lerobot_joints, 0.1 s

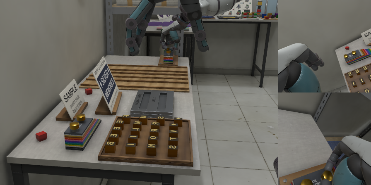R joints 101 83 -90 117 42 -73 93, 634 -529 66, 2 2 -100, 69 -72 0, 9, tips 23 37 133, 26 76 135, 9 55 79. L joints 61 95 -24 127 72 -70 50, 580 468 291, 0 0 -100, -98 -20 0, 119, tips 22 14 152, 30 -130 154, 6 -130 154. Torso joints 442. Base. Camera 545 1114 415, 14 -93 -34, -99 -15 0
{"right_j1.pos": 100.6, "right_j2.pos": 82.8, "right_j3.pos": -90.1, "right_j4.pos": 116.9, "right_j5.pos": 42.2, "right_j6.pos": -72.6, "right_j7.pos": 92.5, "right_grip.pos": 7, "right_thumb_x.pos": 23.1, "right_thumb_y.pos": 36.6, "right_thumb_z.pos": 132.9, "right_index_x.pos": 26.5, "right_index_y.pos": 76.0, "right_index_z.pos": 135.0, "right_middle_x.pos": 8.8, "right_middle_y.pos": 55.1, "right_middle_z.pos": 79.4, "left_j1.pos": 60.7, "left_j2.pos": 95.1, "left_j3.pos": -23.7, "left_j4.pos": 127.0, "left_j5.pos": 72.2, "left_j6.pos": -70.5, "left_j7.pos": 49.9, "left_grip.pos": 100, "left_thumb_x.pos": 21.6, "left_thumb_y.pos": 13.5, "left_thumb_z.pos": 151.9, "left_index_x.pos": 29.9, "left_index_y.pos": -129.7, "left_index_z.pos": 153.6, "left_middle_x.pos": 5.8, "left_middle_y.pos": -130.2, "left_middle_z.pos": 154.5, "t1.pos": 441.9, "forward.pos": 0.0, "left.pos": 0.0, "turn_left.pos": 0.0}

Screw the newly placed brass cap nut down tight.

{"right_j1.pos": 100.2, "right_j2.pos": 84.0, "right_j3.pos": -89.9, "right_j4.pos": 116.9, "right_j5.pos": 42.3, "right_j6.pos": -68.3, "right_j7.pos": 85.5, "right_grip.pos": 7, "right_thumb_x.pos": 22.6, "right_thumb_y.pos": 36.1, "right_thumb_z.pos": 132.9, "right_index_x.pos": 26.5, "right_index_y.pos": 76.9, "right_index_z.pos": 134.9, "right_middle_x.pos": 8.8, "right_middle_y.pos": 54.7, "right_middle_z.pos": 79.6, "left_j1.pos": 60.7, "left_j2.pos": 95.3, "left_j3.pos": -23.8, "left_j4.pos": 127.1, "left_j5.pos": 72.3, "left_j6.pos": -70.3, "left_j7.pos": 50.0, "left_grip.pos": 100, "left_thumb_x.pos": 21.6, "left_thumb_y.pos": 13.5, "left_thumb_z.pos": 151.9, "left_index_x.pos": 29.9, "left_index_y.pos": -129.7, "left_index_z.pos": 153.6, "left_middle_x.pos": 5.8, "left_middle_y.pos": -130.2, "left_middle_z.pos": 154.5, "t1.pos": 441.9, "forward.pos": 0.2, "left.pos": -0.1, "turn_left.pos": 0.0}
